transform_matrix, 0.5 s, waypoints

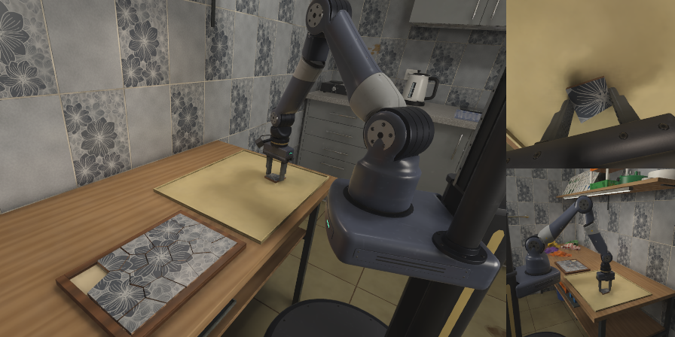R 339 -317 24, 0 0 -100, 82 -57 0, 55. Base. Camera 277 659 479, 14 -90 -41, -98 -19 8
matrix: 0.567 0.823 -0.001 0.339 0.823 -0.567 0.000 -0.317 -0.001 -0.001 -1.000 0.024; gripper: 0.055
base: 0.000 0.000 0.000

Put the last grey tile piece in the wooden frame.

matrix: 0.648 0.762 -0.002 0.351 0.762 -0.648 0.000 -0.294 -0.001 -0.001 -1.000 0.052; gripper: 0.049
